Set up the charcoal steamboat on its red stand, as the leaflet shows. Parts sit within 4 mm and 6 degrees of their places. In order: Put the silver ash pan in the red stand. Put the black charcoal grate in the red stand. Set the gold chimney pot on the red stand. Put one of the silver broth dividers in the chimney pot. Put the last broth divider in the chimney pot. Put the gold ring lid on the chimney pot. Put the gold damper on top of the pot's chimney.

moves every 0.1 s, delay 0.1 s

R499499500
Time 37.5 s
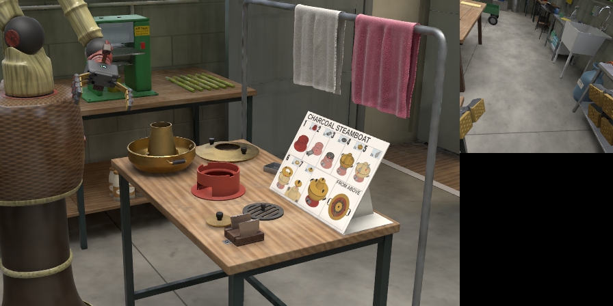C518 R413613700521538410409474468132e339505786

B501497500
B505489500
B510477500
B514466500
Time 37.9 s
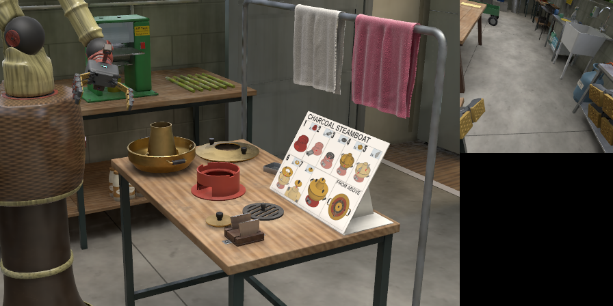C518 R414613699521538410409474468132e341505785

B518457500
B521450500
B523445500
R499498501 B524442501
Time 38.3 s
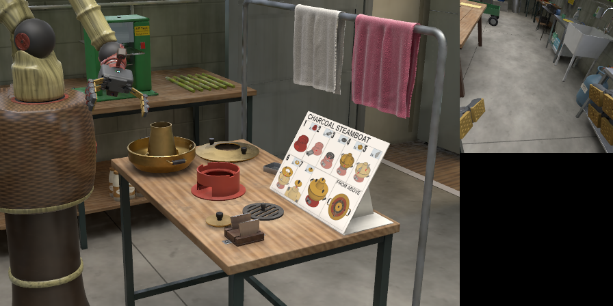C518 R430613678521538410409474468132e357505764

B525441501
B524443500
B522448500
B519454500
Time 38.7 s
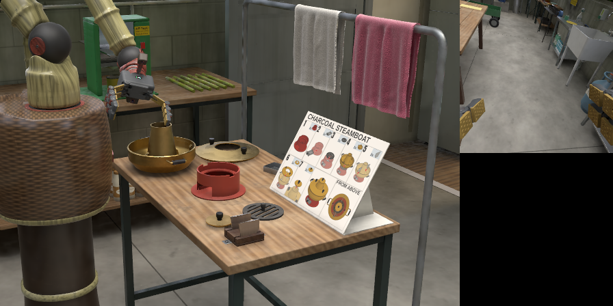C518 R446614660521538410409474468132e370505748

B516463500
B512473500
B507484500
hold
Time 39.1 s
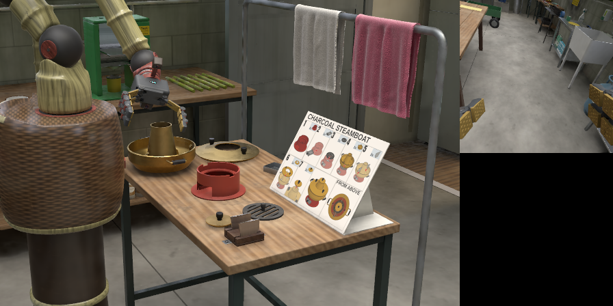C518 R456613647521538410409474468132e381505734

hold
hold
hold
hold
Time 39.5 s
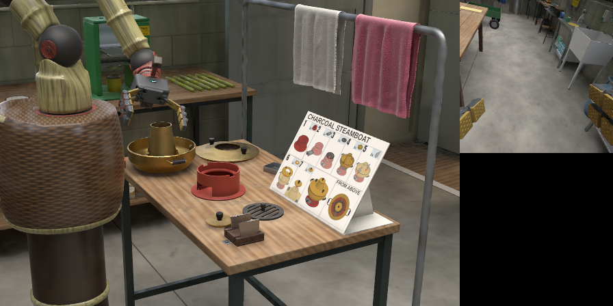C518 R455613648521538410409474468132e382505733

R507500509500501500460
R512499521500501500460
R519499533500502501460
R524499541501503502500
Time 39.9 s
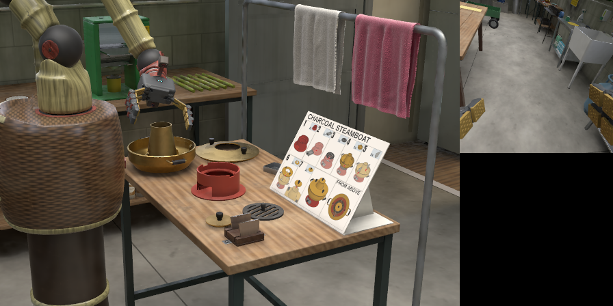C518 R460613653520538410408474469132e385505733

R528500545501503502500
R529500546502503502460
R529500546503502502460
R528500545504502502460e524502512
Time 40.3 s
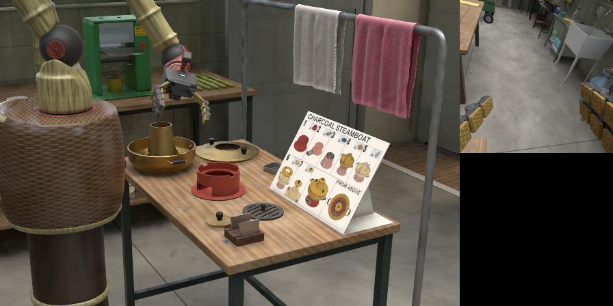C518 R472614674514540409408472474112e397505735

R527500545505502502460e523503513
R528500546506502502460e524503514
R529500546507501502460e524503514
R529501545507501503461e524503515
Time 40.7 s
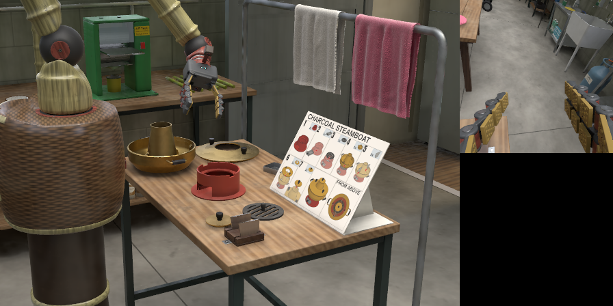C518 R484615694509547412408470475075e407506741

R529500545508500503500e523504515
R529500546508499503500e522504515
R528500546509499503500e521505515
R528501545510499504500e521505515
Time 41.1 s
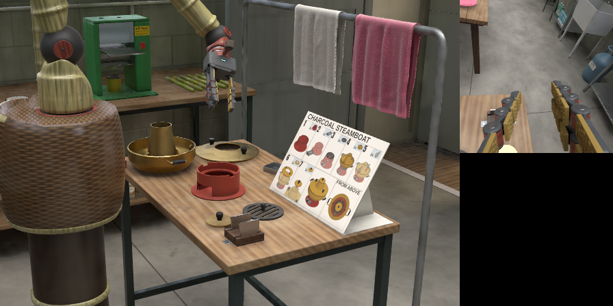C518 R497615715506556418409469471040e416507748

R529501545511498504500e521506514
R530500545511497504500
R529500546512496504500
R529500545512495503500
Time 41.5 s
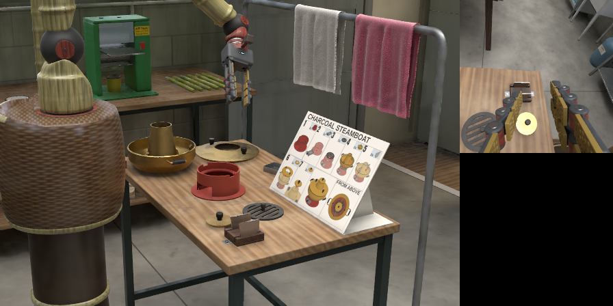C518 R510616736504568427413467464040e425509754

R529500545513494503500
R529501545513494504500
R529500545513493504500
R530501546514492504500
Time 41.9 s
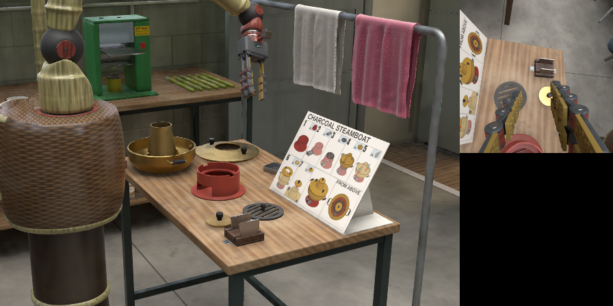C518 R522617757505580441418469452040e433511760

R530500546514492504500
R529500545514491504500
R529500545515490504500
R529500545515489504500
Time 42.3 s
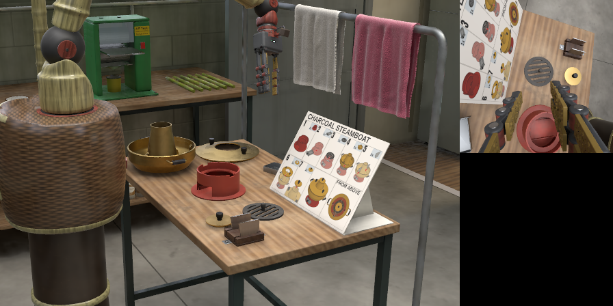C518 R535618778505591458427474436040e441516765

R530500545515488504500
R530500546516488503500
R530499546516487503500
R528499544515487503500
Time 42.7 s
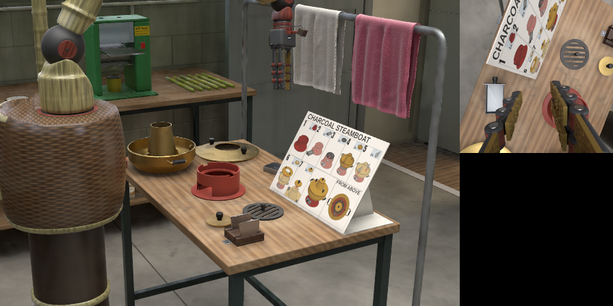C518 R548619799504598479441485421040e451522770

R526499540514488502500
R522499534512490502500
R516499525509493501500
R511499516506495500500
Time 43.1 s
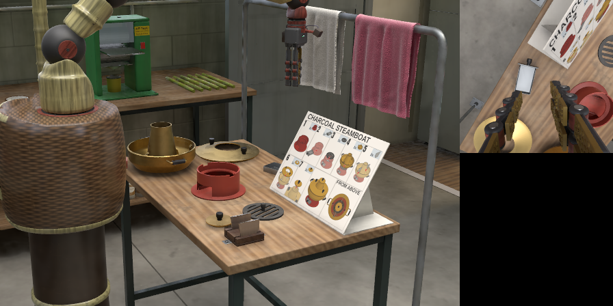C518 R558619816501600496456497410040e461533775

R505497507
hold
hold
hold
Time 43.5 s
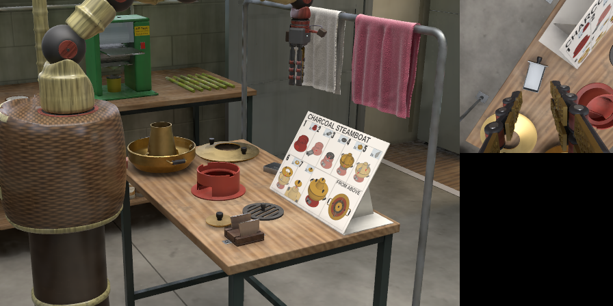C518 R561619820501600500458500409040e464537776

hold
hold
R498498498
R498497497
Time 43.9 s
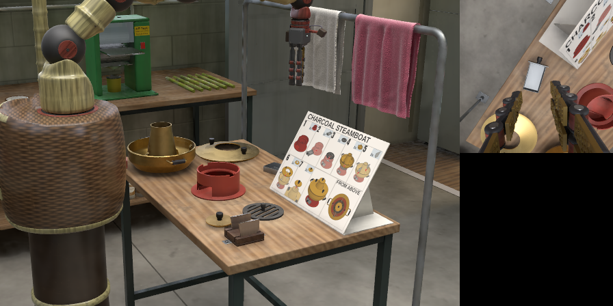C518 R561619820501600500458500409040e464537776

hold
R498497497
hold
hold
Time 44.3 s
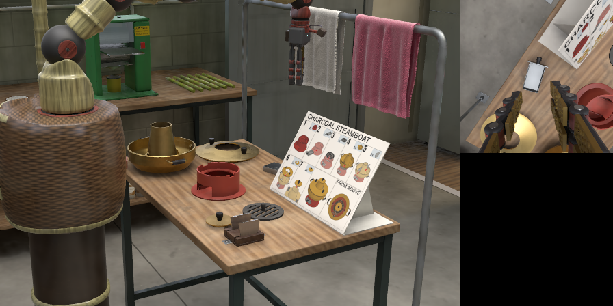C518 R561619819501600500458500409040e464537776

hold
R498501499
R498505499e506523502
R498510498e507528502
R498515498e506529502
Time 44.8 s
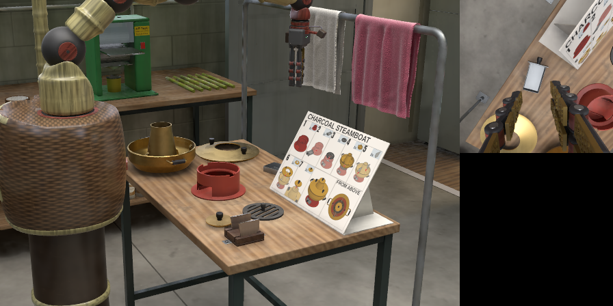C518 R561621819501600500458500409040e464539776

R500515498e506529502
R498521498e506533502
R498524498e506535502
R498526499e506535502
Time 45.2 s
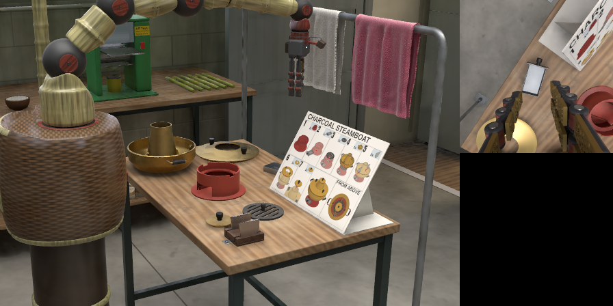C518 R561630819501600500458500409040e464548776

R499525499e506534502
R499522498e506532502
R499519498e506530502
R498517498e506529502
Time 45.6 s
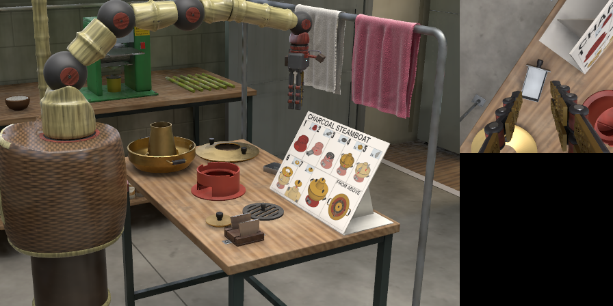C518 R561641819501600500458500409040e464559776

R498516498e505529502
R498518499e506530502
R498518499e506530502
R499518499e506529502
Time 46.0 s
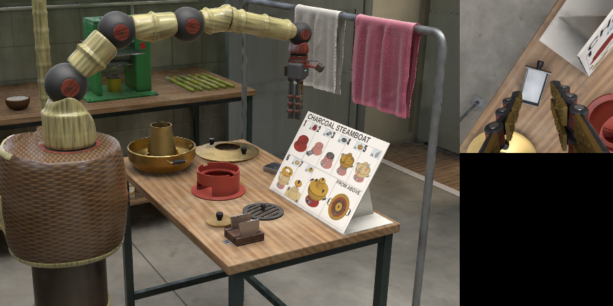C518 R561650819501600500458500409040e464567776

R499515498e506527502
R499515498e506526502
R498514498e505525502
R498514498e505525502
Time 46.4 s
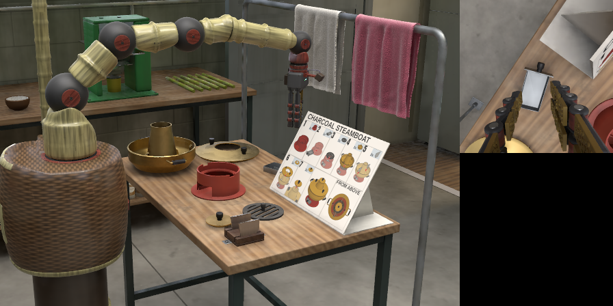C518 R561659819501600500458500409040e464577776

R498513499e505526502
R499515499e506527502
R499515499e506526502
R499513498e505524502
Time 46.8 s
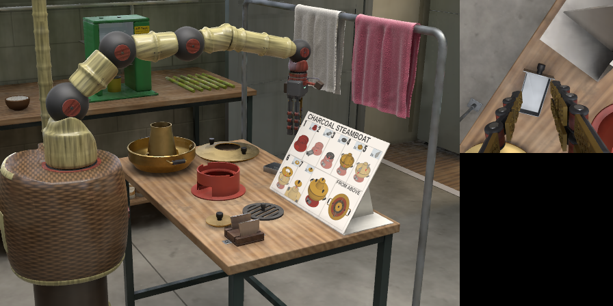C518 R561666819501600500458500409040e464585776

R498514498e505524502
R498513498e505524502
R499513499e505525502
R499513499e505525502
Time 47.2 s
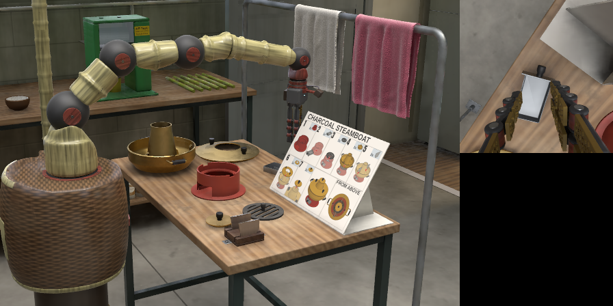C518 R561672819501600500458500409040e464590776

R498515499e505525502
R498514498e505524502
R499513498e505524501
R499513499e505524501
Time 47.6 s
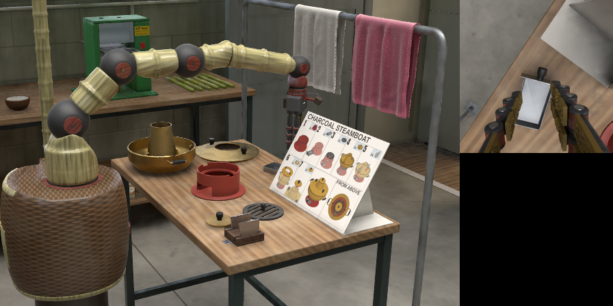C518 R561679819501600500458500409040e464597776

R499512499e505523502
R499511499e505522501
R499511498e505522501
R498511498e505522501
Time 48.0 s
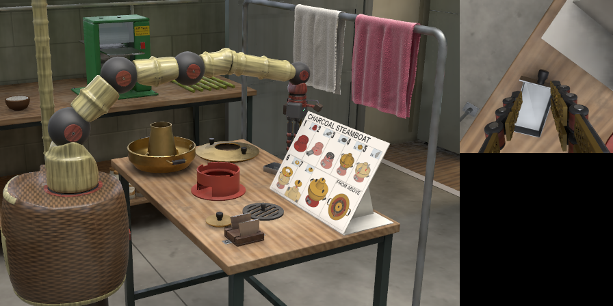C518 R561685819501600500458500409040e464603776

R498511499e504522501
R499512499e505523502
R499512499e505522502
R499510499e505520501
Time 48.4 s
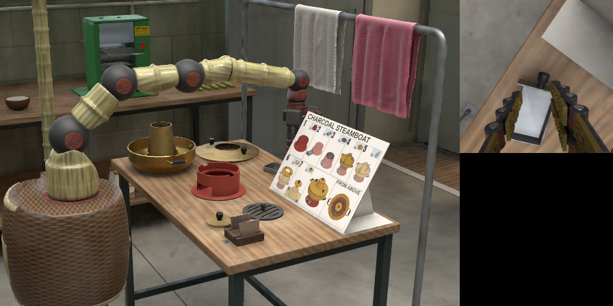C518 R561691819501600500458500409040e464609776

R498506499e504518501
Re504516501
hold
R499498498
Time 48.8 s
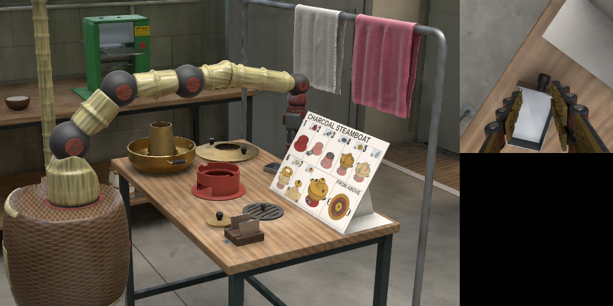C518 R560693819501600500458501409040e464613776

hold
hold
R501500495501506500500
R503500491501512500500
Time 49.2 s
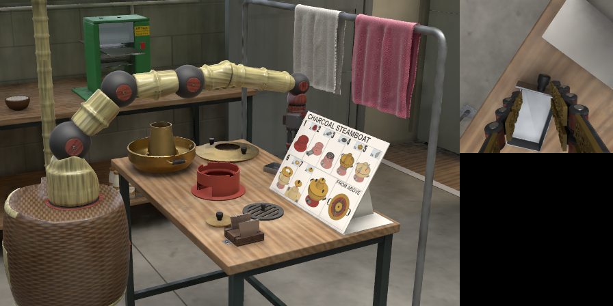C518 R561693819501600500457501410040e464614776

R505500488500515500500
R505501489500516500500
R503507491500514500500
R502513492500511500500
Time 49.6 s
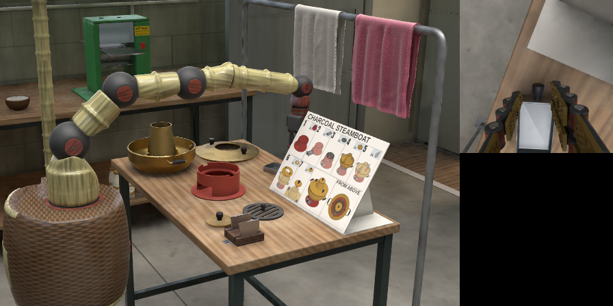C518 R563695815501600501438501421040e466615774

R501517494500506499500
R499518497
R497515500
R496510502500500500500
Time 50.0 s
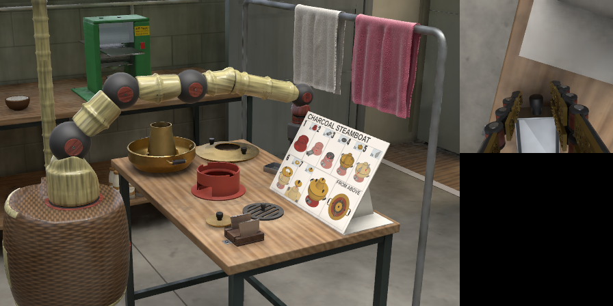C518 R564703813501600501432501426040e466617773

R496504501
hold
R499498499
hold
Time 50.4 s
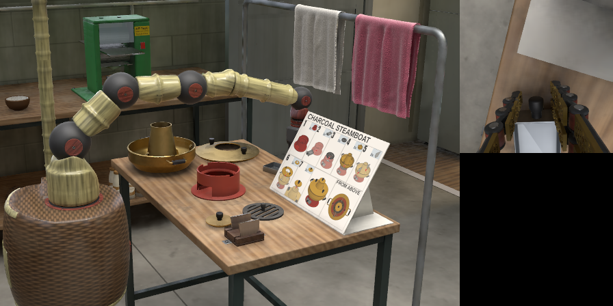C518 R563705814501600500432501427040e466618773

R499498499501500500460
R499498499
R499498498500500500500
hold
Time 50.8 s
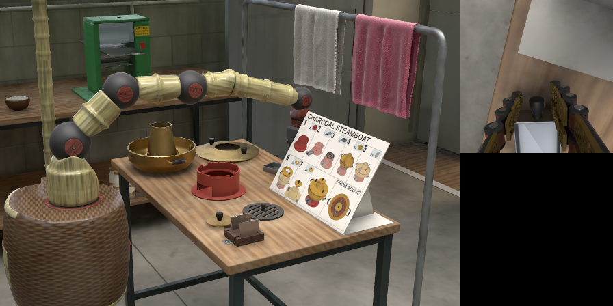C518 R563705814501600501432502427040e466618773

hold
hold
hold
hold
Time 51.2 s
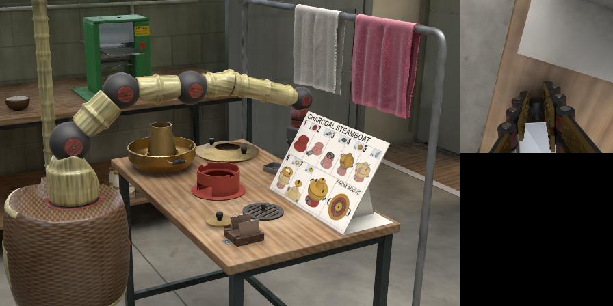C518 R563705814501600501432501426019e466618773

hold
hold
R498496500
R497489504
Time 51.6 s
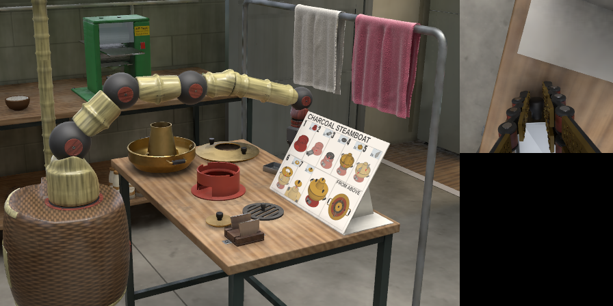C518 R563705814501600501432501426018e466618773

R494482510
R486481525
R477484536
R467484525
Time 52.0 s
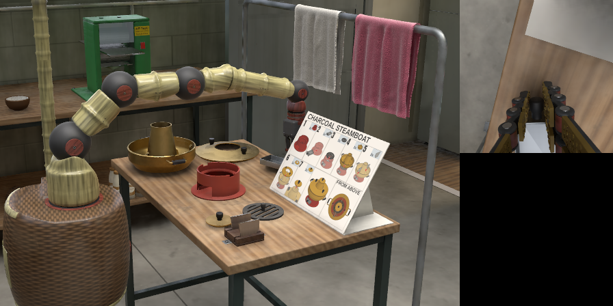C518 R559699822501600501432501426018e464615776

R459480504
R455477484
R455477474
R456481471500503502500
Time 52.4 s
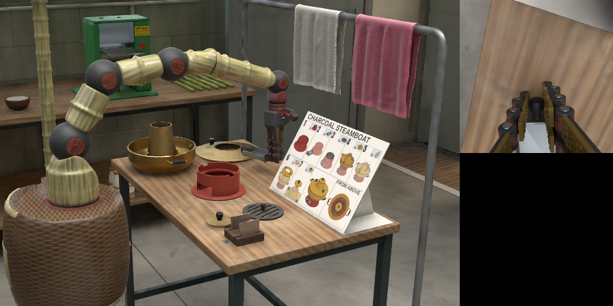C518 R542691823502600501432502426018e451600775

R457482470500507502500
R457482469500515501500
R457481467500523501500
R457481467500528502500
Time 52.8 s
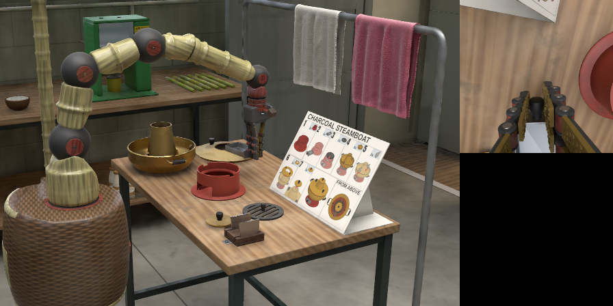C518 R523684810502600502421503439018e434583765

R458483467500530502500
R458484466499531502500
R458484466500531502500
R458485466500530501500
